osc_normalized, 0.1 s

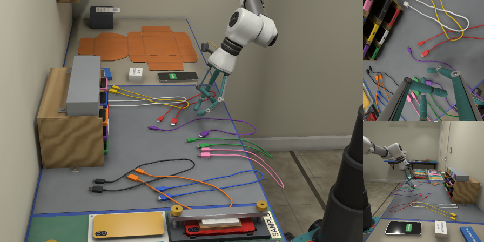R 471 -295 922, 42 -10 -90, -88 21 -43, 47, tips 0 54 154, 15 8 200, -16 9 200. Base. Camera 1139 751 1596, -44 -74 -50, -87 48 5

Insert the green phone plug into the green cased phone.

[0.010, 0.051, -0.014, -0.009, -0.039, 0.019, 0.47, 0.000, 0.000, 0.000, 0.000, 0.000, 0.000, 0.000, 0.000, 0.000, 0.000, 0.000, 0.000]
